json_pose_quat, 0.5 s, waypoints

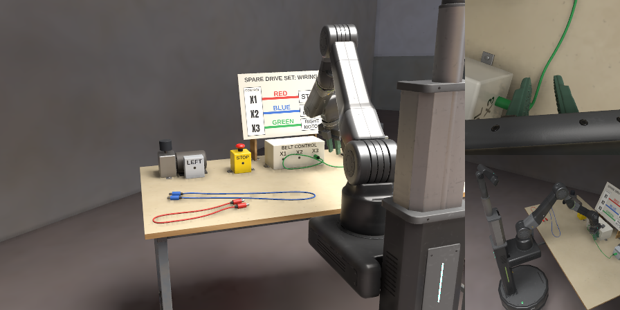R 661 -225 82, 20 -27 -94, -92 -38 -8, 29. Base. Camera -822 598 509, 94 -24 -26, -25 -97 -3
{"arm": {"position": [0.661, -0.225, 0.082], "rotation": [0.057, 0.817, -0.552, 0.159], "gripper": 0.029}, "base": [0.000, 0.000, 0.000]}

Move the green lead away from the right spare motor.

{"arm": {"position": [0.667, -0.228, 0.016], "rotation": [0.063, 0.792, -0.587, 0.158], "gripper": 0.026}}
